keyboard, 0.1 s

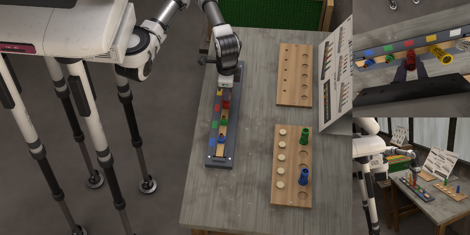R 75 1372 1187, 0 100 0, 15 0 99, 23. Base. Camera 2352, -6 78 62, 100 7 0

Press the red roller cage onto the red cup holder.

> f2 x10
